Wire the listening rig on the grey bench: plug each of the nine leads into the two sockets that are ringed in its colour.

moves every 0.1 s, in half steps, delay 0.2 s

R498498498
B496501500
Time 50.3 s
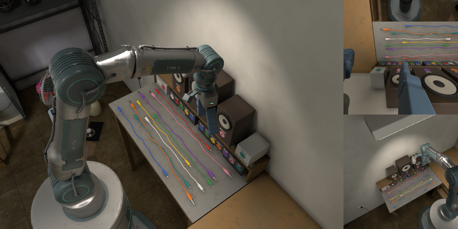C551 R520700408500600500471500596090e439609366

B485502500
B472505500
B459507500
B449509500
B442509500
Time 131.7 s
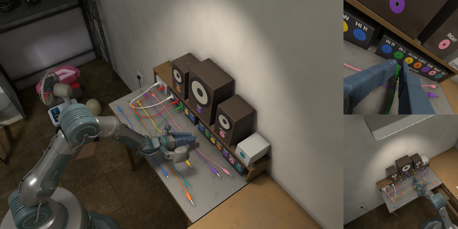C551 R520777434589530534543467416010e416677384

hold
R498496500
hold
hold
hold
R502496500504498496500
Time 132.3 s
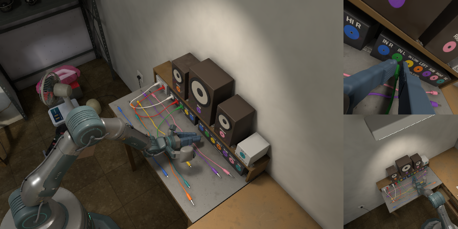C551 R524778436589529535543466416010e420681384

R506494504506498490500
R512496508506498490500
R516500510504498492500
R516502508
R512504506
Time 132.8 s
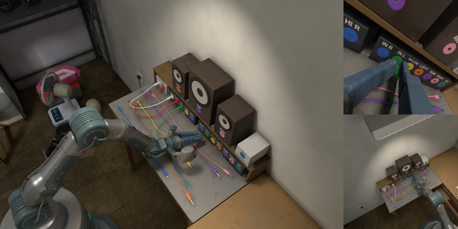C551 R525778437590523537543467416010e422683385

R508500506
R508500506
R506500504
R504496502
R502494500
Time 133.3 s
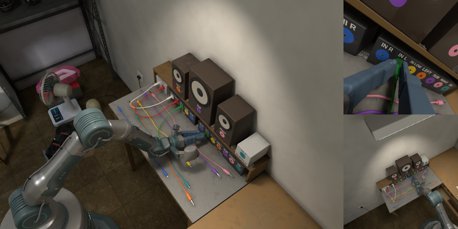C551 R529779439590521537542467416010e425687387

hold
hold
R506494502
R512494506
R516494508
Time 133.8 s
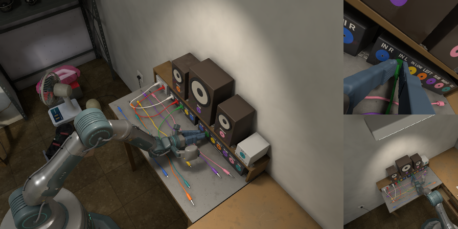C551 R530779440590522537543467416010e425687387

R516494508
R518494510502500498500
R518494510
hold
hold
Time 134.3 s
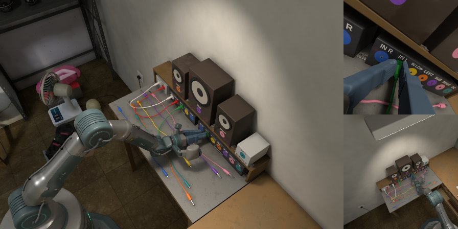C551 R531779441590523537543467416010e426688387

hold
hold
R512492508
R514490510
hold
hold
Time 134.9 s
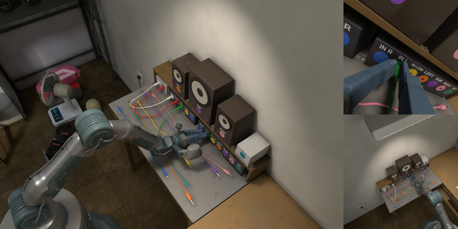C551 R532779441590523538543467416010e426688387

R516492512
R518492512
R520492512
R520492510
R516490510
hold
R510490510
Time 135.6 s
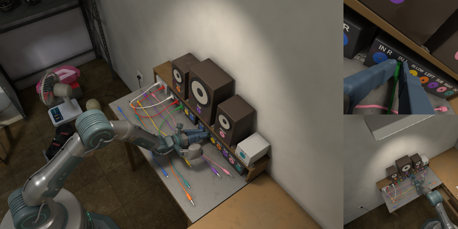C551 R533779442590523538544467416010e427689387

hold
R510492512
R510494510
R510496510
R512496508
R512496506
R512494506
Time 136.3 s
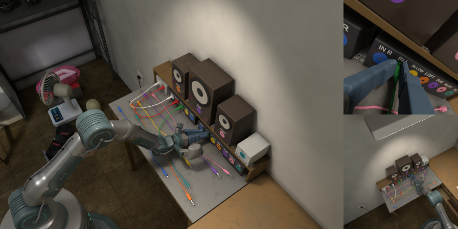C551 R533779442590522538543467416010e426689387

hold
R510492508
hold
hold
R514492510
R516492512
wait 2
R508490506
R500488500502502496510
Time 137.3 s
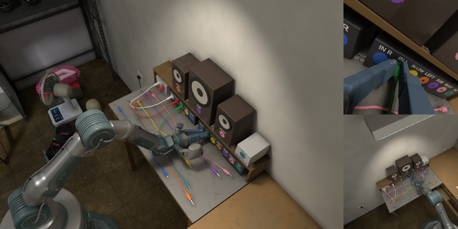C551 R533779442590523538544467416010e427689387

R498488500502502496509
hold
hold
hold
hold
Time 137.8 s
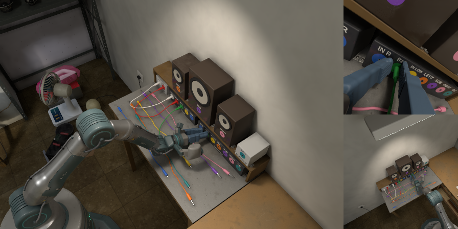C551 R533779442590522537543467416019e426688387

hold
R490488496
R478476490
R464460477502510502500
R459454469502520504528
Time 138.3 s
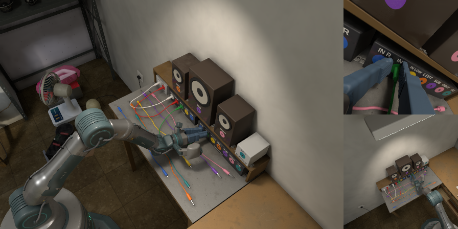C551 R532777441590521537542467416019e425687387

R459458467502532504500
R465472463504544506500
R467484463504550506500
R467490461506552506500
R467498459506556506500
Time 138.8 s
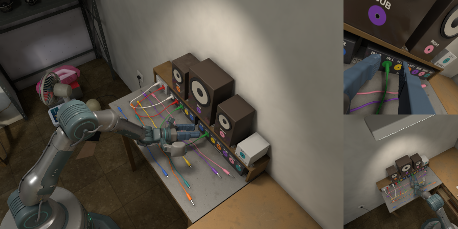C551 R522768433596524513519471406047e414678388

R467504459506558506500
R467510461508558506500
R467512461510558504500
R465516461508558504500
R465518461508558502500
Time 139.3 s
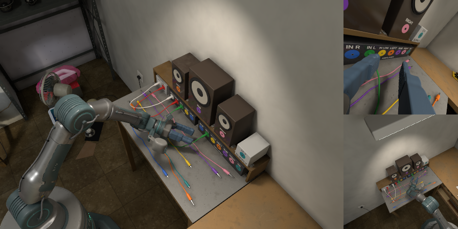C551 R513769424589529466472477407047e409680397

R467520463510558500500
R471522463510556500500
R475522464508552500500
R479522466506544500500
R488520472504528500500
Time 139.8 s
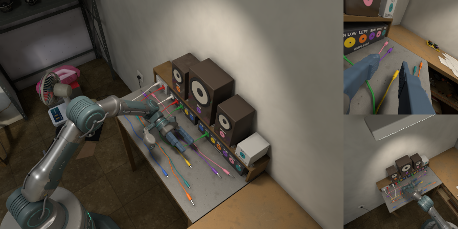C551 R505774414561535429429484432047e414691405

R498516476502512498500
R500508484
hold
hold
R510504492500500500471
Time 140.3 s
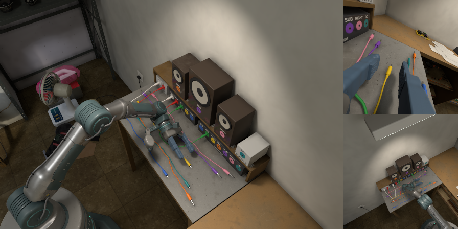C551 R503779409547537420418486445047e419698406

R520512486
R522522482502502500500
R518530484502502500500
R510532490
R504528496500500500500
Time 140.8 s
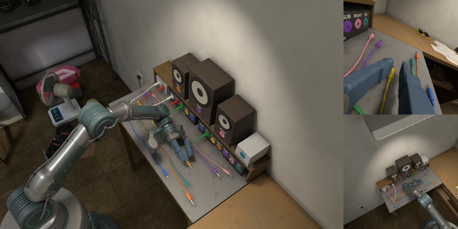C551 R507783406546537420417486446018e421700406

R502520500
R502512500
R500508500
R500506498500500502483
hold
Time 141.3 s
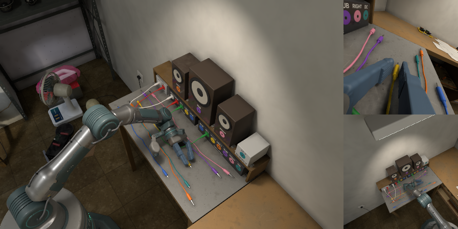C551 R509788406546537419417487446017e424705407

hold
R498506498
hold
hold
hold
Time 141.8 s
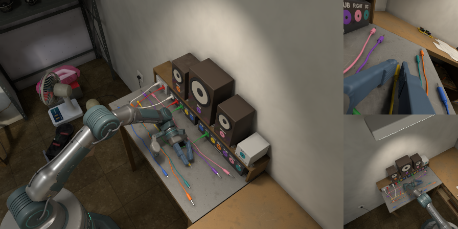C551 R509789406546537419417486446010e424706407

hold
R496488496502500500500
R496468492502500498500
R498428486506500494500
R500398482508500490500
R508378480508496484500
R520370480506490480500
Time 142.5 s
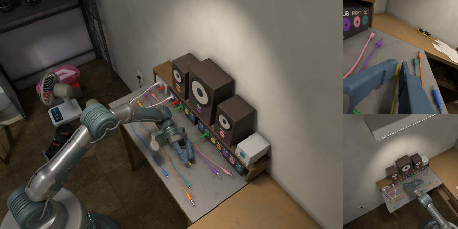C551 R509785405547537420417487446010e422700405

R530368481504482476500
R538366481502474472500
R544368483501470468500
R548368483501468468500
R552372483499468468500
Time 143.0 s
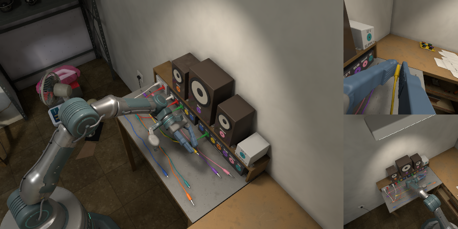C551 R516747400564531430425508435010e412678392

R556372483499468468500
R560376479499470470500
R564378475498474472500
R569384469498482472500
R573394467498488472500
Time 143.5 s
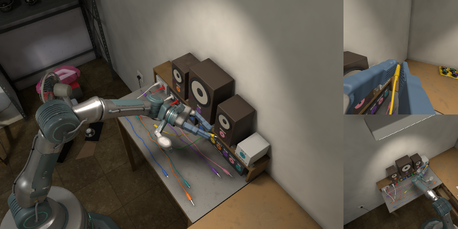C551 R531713395587509452451525416010e404665377

R573412463500496476500
R565428461504502480500
R539448457504504486500
R507464456502506492500
R462478471498502500500
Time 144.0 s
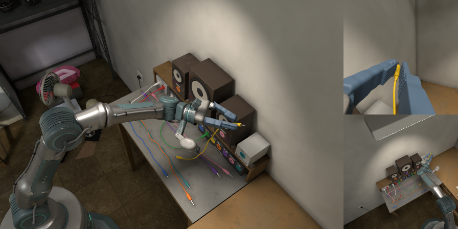C551 R550687387591489459465535413010e410667371

R428492495496496506500
R410496516496492508500
R411500535498490508500
R417502549498488508500
R423500559498486506500
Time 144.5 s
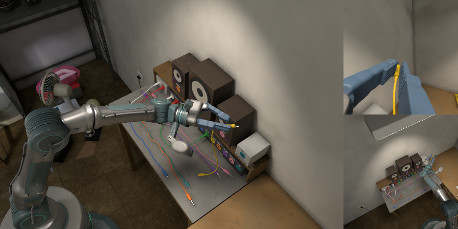C551 R539682382591488461467533412010e399659366

R431500569498484504500
R439502577498482504500
R445510579496480504500
R449524573492478506500
R451554557488478510500
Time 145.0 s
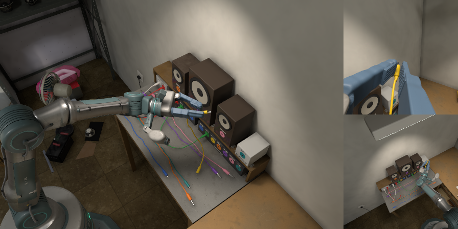C551 R520683397596492473477530408010e384654364

R453582541482478514500
R455606537478476516500
R457618539476472520500
R459622545476470520500
R459620551476470520500
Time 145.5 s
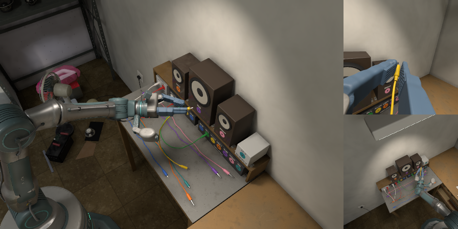C551 R506700415600499496496515401010e380652364

R461618559478470520500
R463614565480470520500
R465612571482470518500
R469608577484472518500
R477604582484474516500
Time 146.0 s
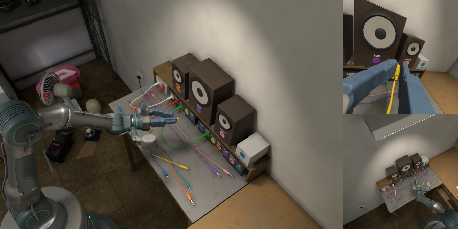C551 R495734430596519521523495403010e384655370

R485600586486476514500
R496596590492480510500
R510590592494484508500
R531576587498490504500
R543560573502494500500
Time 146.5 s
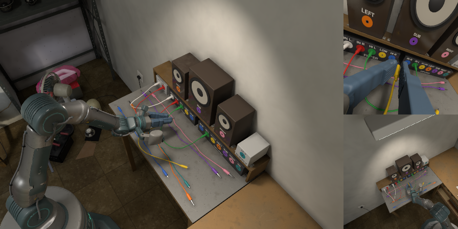C551 R490763454586535538545486412010e395665386

R539536551
R528516528504500496500
R514500510
R504498502
R500494498500500500500
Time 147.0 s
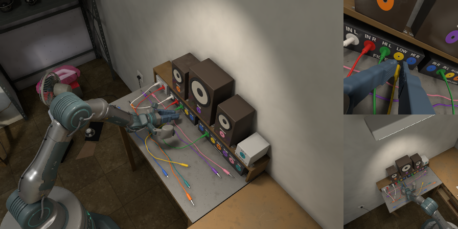C551 R499778471583536542549486414010e406680400

R500496498
hold
hold
hold
hold
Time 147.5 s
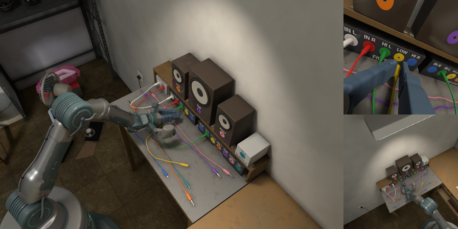C551 R500778472584535542549486414010e406680400

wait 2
R508494500
R516492502500498500500
R518496506
R518500510
R514504508
R512502506
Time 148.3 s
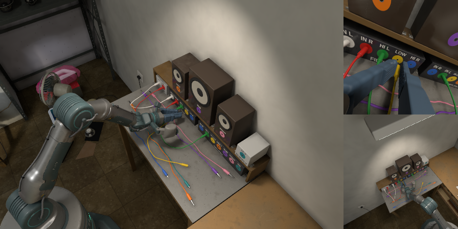C551 R503778473583535543550486414010e408681400

R510500504
R508500504
R506498504
R506496502
R504496500
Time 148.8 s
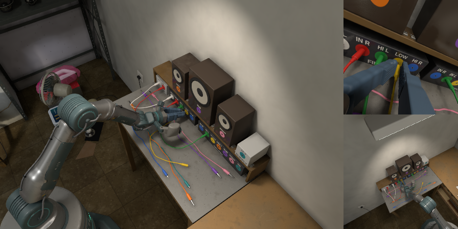C551 R506779475583535543550486414010e410684401

hold
R502496498500500500500
hold
hold
R508496504
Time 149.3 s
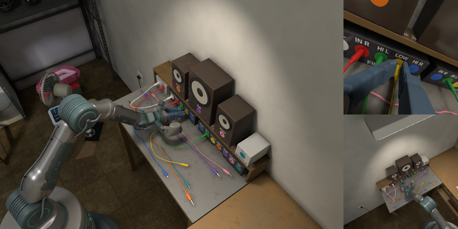C551 R507779476583536543550486415010e410684401

R514494508
R514494508
R514494508
R516494508
R516494508
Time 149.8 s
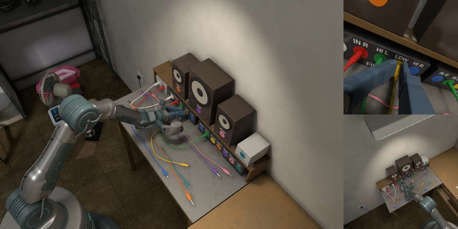C551 R508779476583536543550486415010e411685402

hold
hold
R514494506
R516494508
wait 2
R508490502
R500490498502500496510
R498488496502500496509
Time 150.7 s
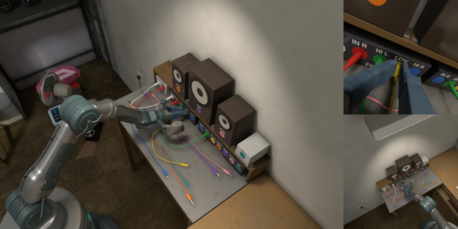C551 R509779477582537543551486415009e411686402

hold
hold
hold
hold
hold
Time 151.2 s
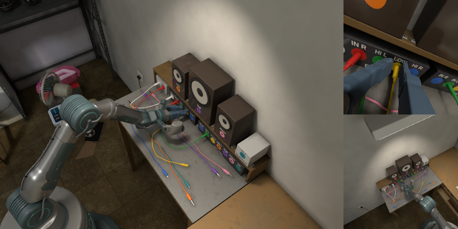C551 R509778477583535543551486415019e411685402

R488490488
R478484474500502500500
R471478442500512500500
R468478407500524502528
R472482380500534502500
R478488364500542500500
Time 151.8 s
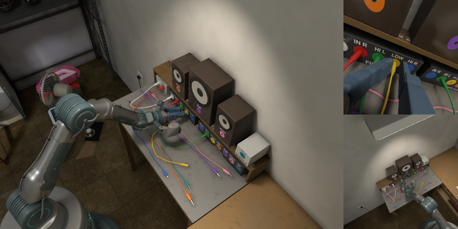C551 R505776471584535540547486413019e408680399

R484494358500546500500
R488498356498548502500
R490500354498550502500
R492504356498550500500
R498510366500546500500
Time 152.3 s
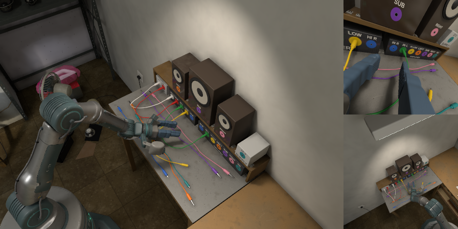C551 R500773436593536508513487402047e402671391

R504518382500540502500
R509520418498528502500
R511518456498514500500
R508510480
hold
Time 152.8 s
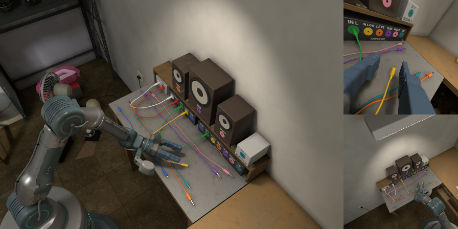C551 R500777405589538474478486403047e405672388

hold
hold
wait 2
R498500500
hold
hold
